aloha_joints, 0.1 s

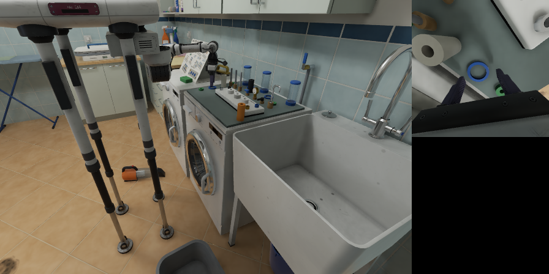R joints -86 94 83 117 -97 -95 0, 620 201 903, -1 0 -100, -52 -86 0, 70. Torso joints 584. Base. Camera 78 -1023 1307, 31 78 -53, 93 -38 -1
[-1.509, 1.638, 1.444, 2.045, -1.690, -1.662, -0.002, 0.63, 0.584, 0.000, 0.000, 0.000]

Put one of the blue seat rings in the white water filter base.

[-1.513, 1.615, 1.467, 2.046, -1.655, -1.643, 0.005, 0.63, 0.584, 0.000, 0.000, 0.000]
